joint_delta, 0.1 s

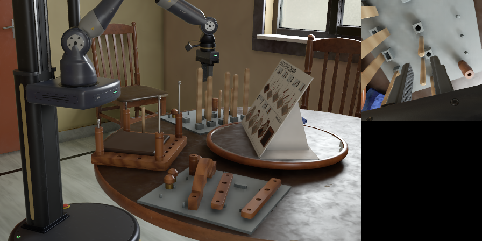R joints -31 49 72 0 59 -24, 515 272 181, 0 0 -100, -82 58 0, 28. Torso joints 546. Base. Camera 1184 -1518 535, -39 88 -27, 91 40 1

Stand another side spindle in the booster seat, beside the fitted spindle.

R500509506501482499500 B500500500
